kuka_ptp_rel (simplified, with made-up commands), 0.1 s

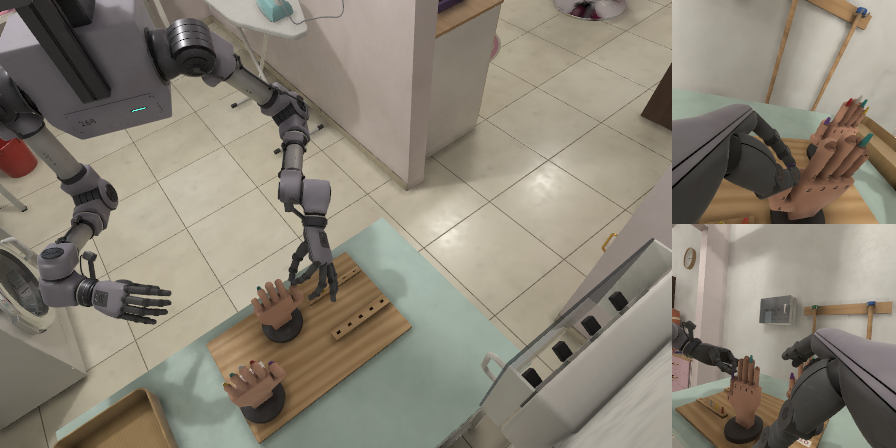R joints -1 -6 116 67 -75 -28, 435 -11 227, -2 79 -61, 67 46 58, 96, tips 15 -12 123, 26 105 124, 5 106 125, -16 106 122, -40 102 103. L joints -17 33 115 45 -34 50, 467 305 165, 33 -73 -60, -91 -41 0, 24, tips 20 -38 123, 21 -51 124, 5 -104 125, -20 -144 97, -44 -122 85. Torso joints 569. Base. Camera 1011 366 1082, -59 7 -80, 26 96 -11

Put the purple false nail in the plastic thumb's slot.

R: PTP_REL {A1 -0.02, A2 -0.07, A3 0.00, A4 -0.04, A5 -0.02, A6 -0.02}
L: PTP_REL {A1 0.16, A2 -0.54, A3 0.32, A4 -1.75, A5 -1.04, A6 0.03}
L: GRIP(9.5)
